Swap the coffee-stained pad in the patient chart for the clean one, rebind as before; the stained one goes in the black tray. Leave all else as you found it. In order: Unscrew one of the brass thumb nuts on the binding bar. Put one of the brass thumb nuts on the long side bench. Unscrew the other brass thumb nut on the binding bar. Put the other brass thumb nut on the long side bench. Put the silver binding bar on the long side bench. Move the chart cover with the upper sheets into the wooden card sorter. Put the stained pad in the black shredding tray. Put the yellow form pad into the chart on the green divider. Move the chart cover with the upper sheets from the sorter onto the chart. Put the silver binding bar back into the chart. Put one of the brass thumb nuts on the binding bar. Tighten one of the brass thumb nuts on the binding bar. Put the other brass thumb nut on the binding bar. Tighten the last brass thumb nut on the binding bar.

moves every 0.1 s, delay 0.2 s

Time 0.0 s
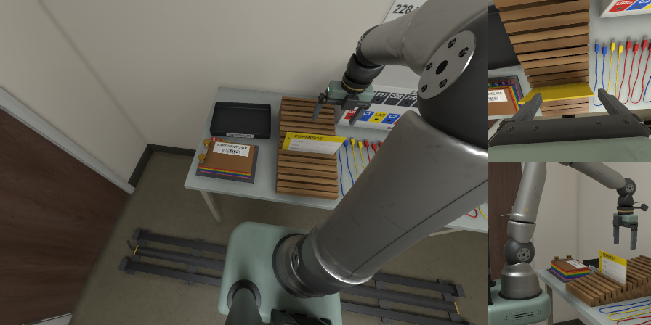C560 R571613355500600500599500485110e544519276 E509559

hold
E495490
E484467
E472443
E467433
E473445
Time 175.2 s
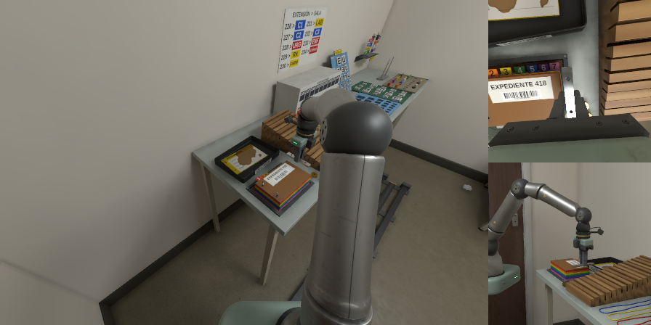C542 R556629397500600500573499568017e541540310 E500542

R466497461
R466500461
R467504463
R469506467
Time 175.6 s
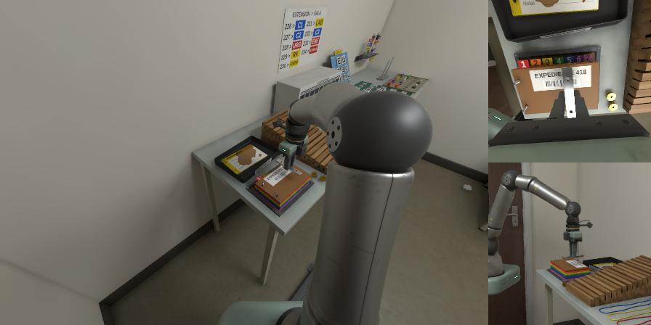C542 R542624379501600500573499568017e536530294 E500542

R477506476
R486504485
R493502493
hold
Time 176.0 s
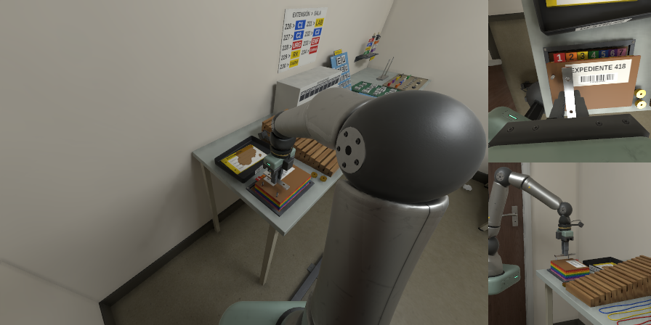C542 R527626363501600500573499568017e533526283 E500542

hold
hold
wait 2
R500500501
hold
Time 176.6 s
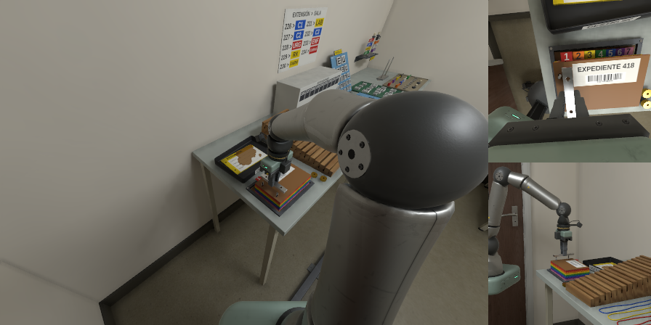C542 R525627361500600500573500568017e533526282 E500542

hold
R500500500
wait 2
R497501497
R494501494500501500500
R493501492
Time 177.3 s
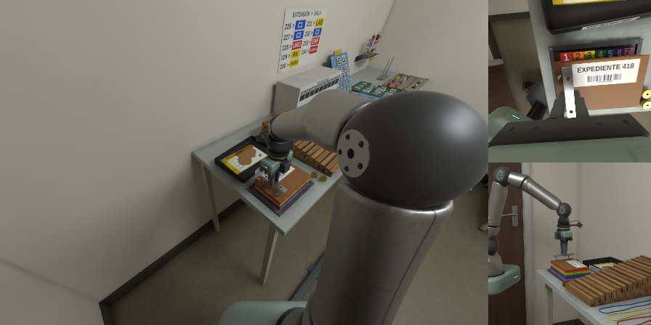C542 R525627362500600500573500568017e533526282 E500542

R494503493
R496505496499500501500
R498508499
R500510500
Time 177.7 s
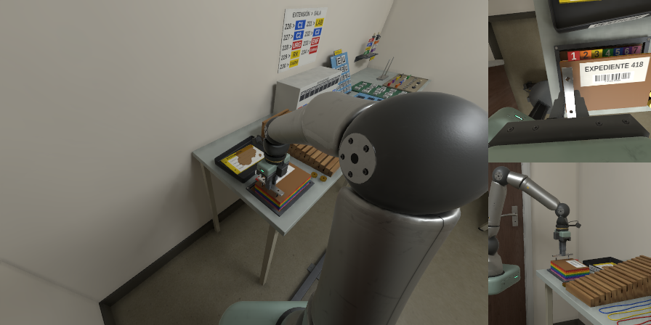C542 R522628359500600500574500567017e533525280 E500542

R500510500
R500509500
R500507500
hold
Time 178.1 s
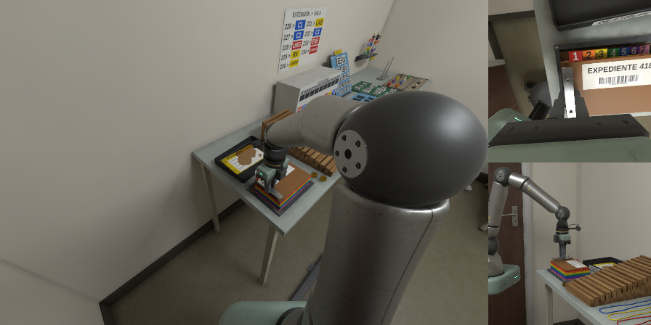C542 R522632358500600499574501567017e532526282 E500542

R500501500
hold
hold
R500501500500500500519
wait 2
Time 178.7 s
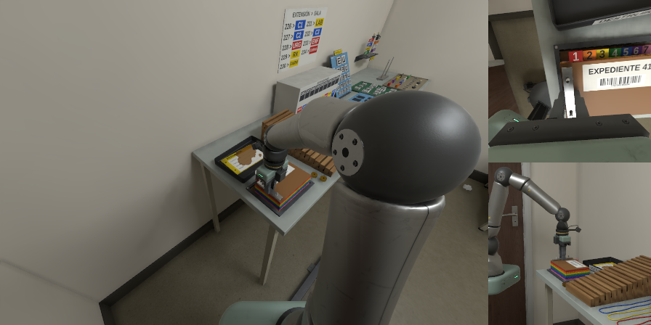C542 R522633358500600499574501567017e532526283 E500542

hold
R501496500
R501490500
R501486501500499500506
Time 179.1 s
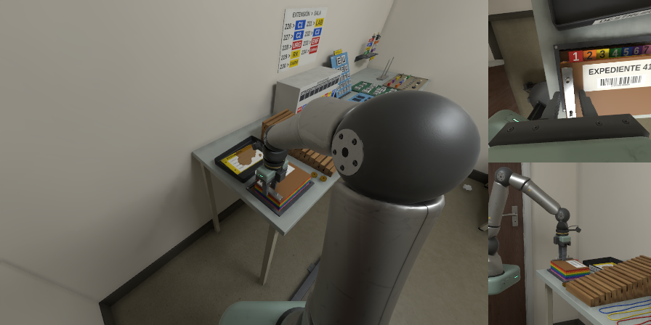C542 R522634358500600499574501567036e532526283 E500542

R503486503500498500500
R512488508500495500500
R524489514500492500500
R534491519500490500500
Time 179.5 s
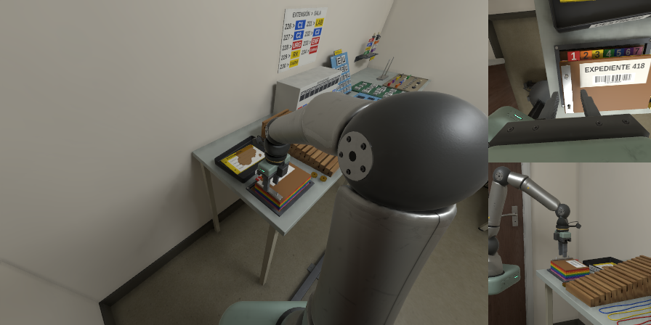C542 R523628359500600499572501569042e533526281 E500542

R542493520500489500500
R547496521500488500500
R549499520500489500500
R549501519501490500500
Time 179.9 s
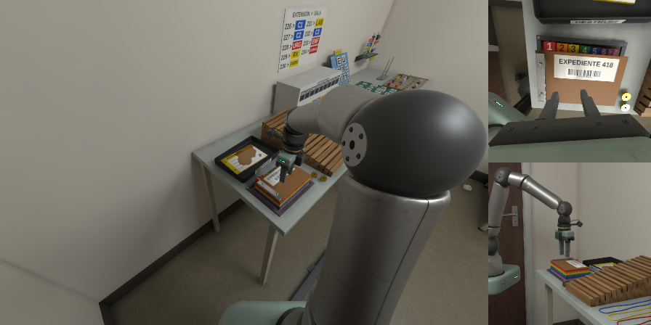C542 R540624368500600499560501580042e536527285 E500542

R549504518501490500500
R548507518500489499500
R548511517500489499500
R546516516501488500500
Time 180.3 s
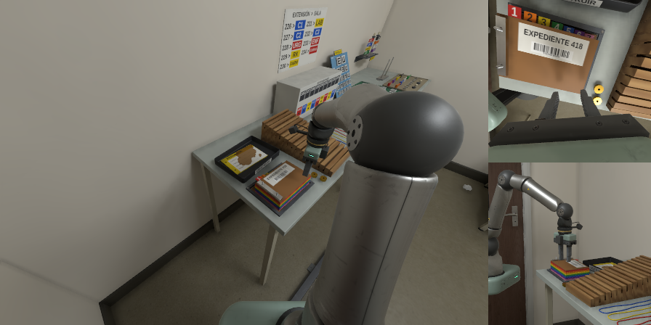C542 R562625376499600499546501589042e542530294 E500542

R542522514501487500500
R531525511501487500500
R518523506500489500500
R507516502500493499500
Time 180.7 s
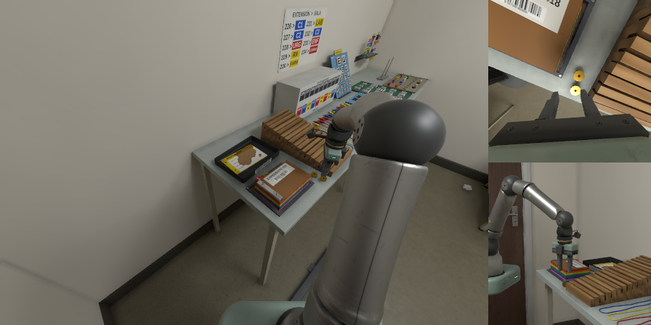C542 R579632382499600499531501595042e551537304 E500542

R502508501
hold
hold
hold
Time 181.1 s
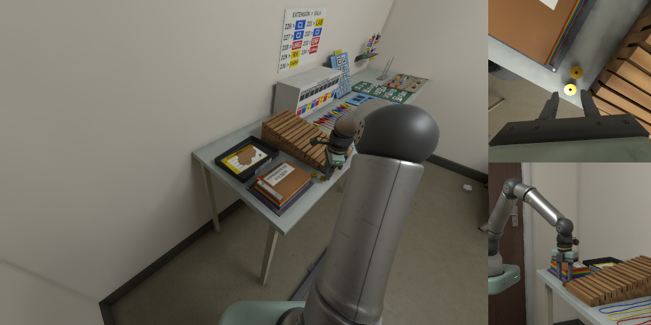C542 R585639384500600499520501598042e555540308 E500542

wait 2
R499506500
R499513501
R499517501
R499517501501500500500
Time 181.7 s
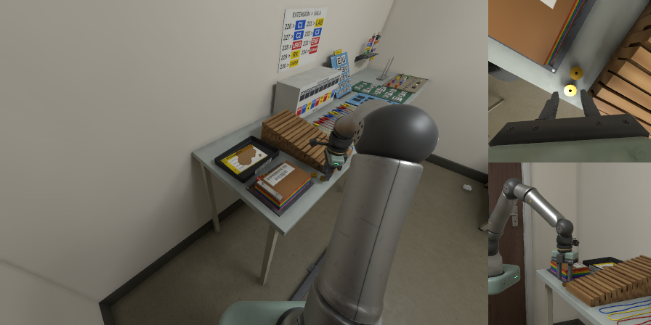C542 R584641384500600500520500598042e555541308 E500542

R499511501
R500504500
hold
hold
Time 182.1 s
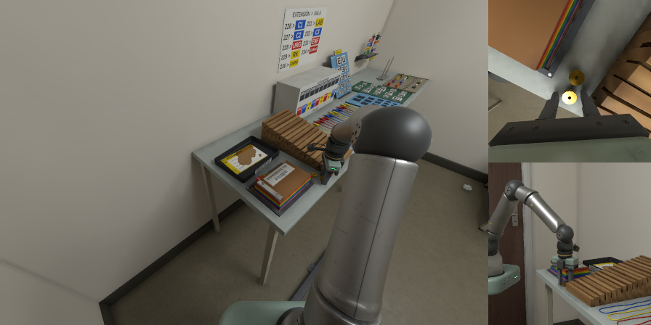C542 R584647384500600500520500598042e556543311 E500542

R500499500500500500460
R500500500500500500460
R500500500500500500464
hold
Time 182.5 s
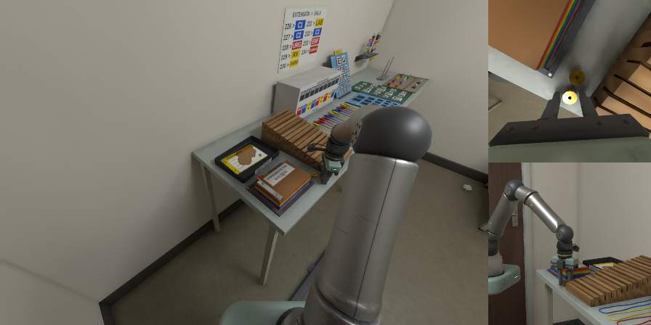C542 R584647384500600500520500598025e556542311 E500542

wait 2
R499492500500496500500
R498483499500492500500
R495474497500488500500
R491470495500484500500
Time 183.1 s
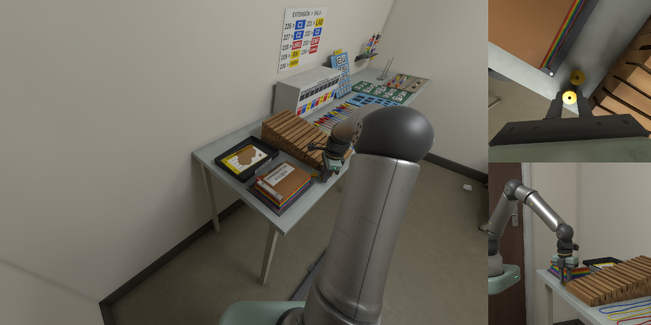C542 R584644384500600500516500599025e556542310 E500542

R487469493500482500500
R483473490500481500500
R478477488499481500500
R474479486499482500500
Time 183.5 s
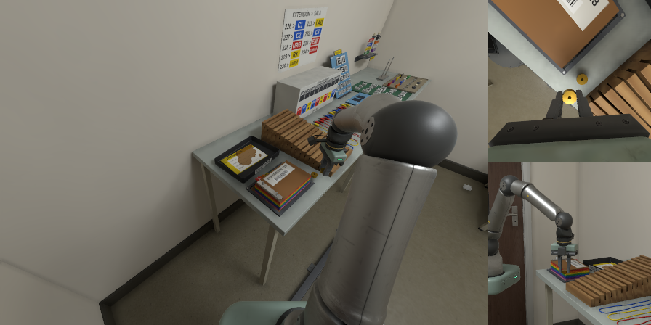C542 R579631381500600501491499600025e554537303 E500542

R472483485500482501500
R471486484500482501500
R469489483500482500500
R467491481500482500500
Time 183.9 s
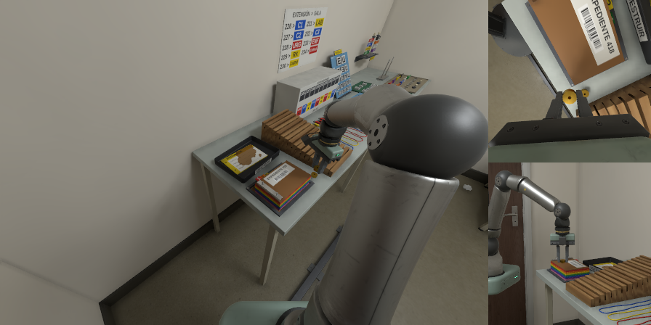C542 R569624376500600500466500594025e549531294 E500542

R466493480500482500500
R467495481500482500500
R467497481499481500500
R468498481499481500500
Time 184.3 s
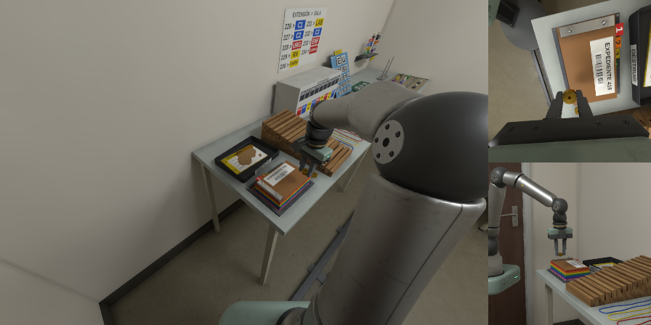C542 R553619366500600501438499579025e544527284 E500542

R470499482500482500500
R471500482500482501500
R474502483500482501500
R477503484500482500500
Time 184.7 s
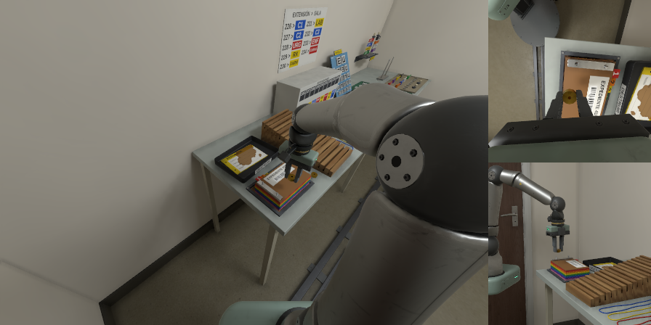C542 R540619359500600500421500561025e539524276 E500542

R481502487500484500500
R486502490500486500500
R493502494500491500500
R497500498
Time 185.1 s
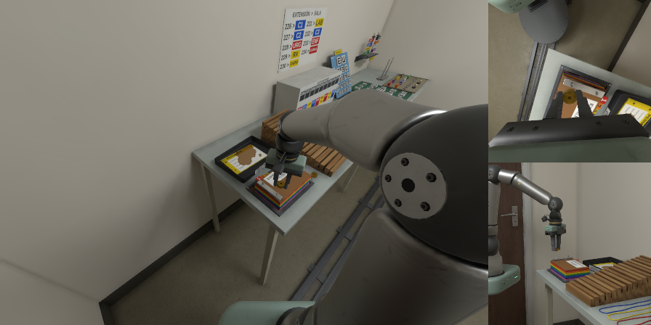C542 R529620352500600500406500535025e536523270 E500542

R499500500499499500500
R500500500
hold
hold
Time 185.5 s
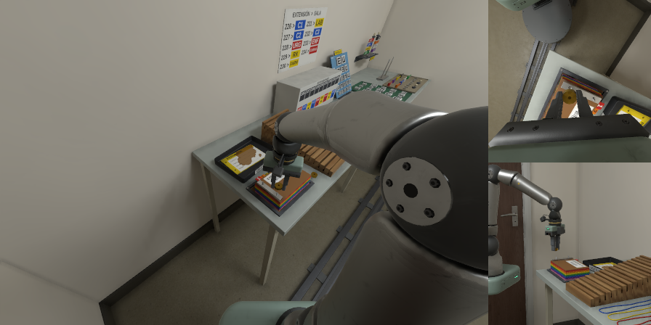C542 R528620351500600500404500529025e536523269 E500542

R501506501
R501512502501500500500
R501515503
R501515502
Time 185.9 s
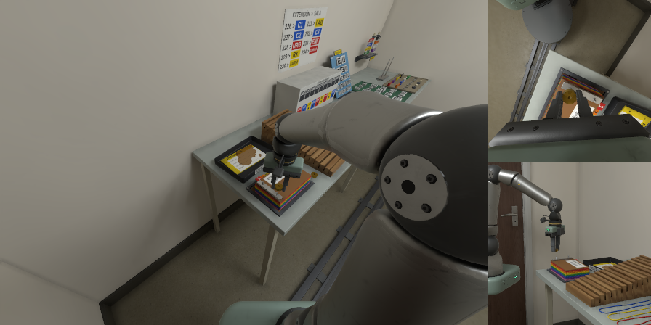C542 R528622351500600500404500529025e536523270 E500542

R500513502
R500509500
R500507500
R500507500
